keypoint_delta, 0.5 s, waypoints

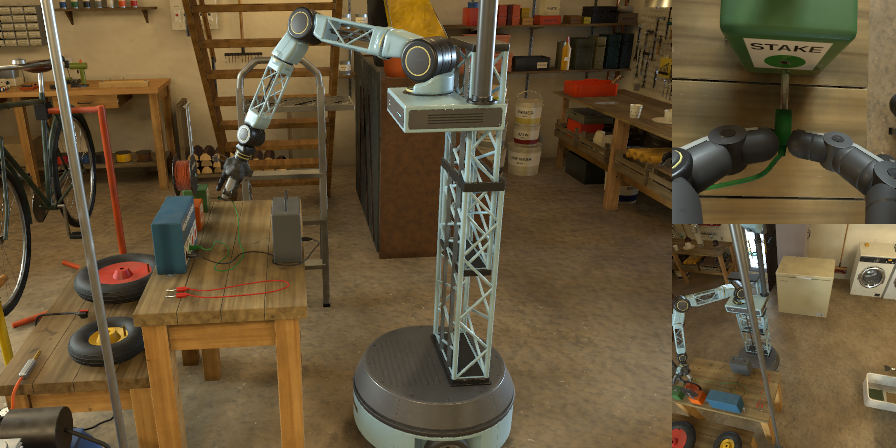R -459 784 2358, -45 89 0, -6 -3 100, 6, tips 0 -16 159, 30 93 177, 0 13 161, -30 93 177. Base. Camera 833, -1 36 93, 100 2 0

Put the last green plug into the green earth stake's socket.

R488501499501499505501500494t500511494i500500500m500483490r500501499 B500500500
